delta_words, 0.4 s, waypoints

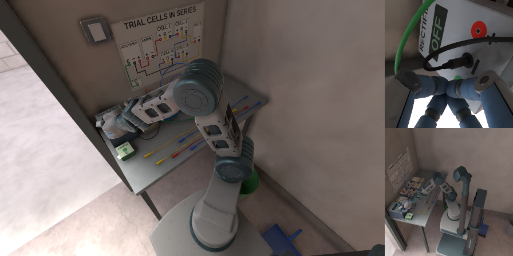R -369 564 484, -66 63 41, 2 56 -83, 2, tips 0 -13 156, 8 0 153, 0 8 153, -13 0 157. Base. Head -34 50. Camera 696, 0 77 64, 100 0 0

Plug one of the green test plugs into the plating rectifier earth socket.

R right 3 down 10 near 2 tipnear 1 tipright 2 close 2t500534472i458500457m500458457r549500450 B500500500
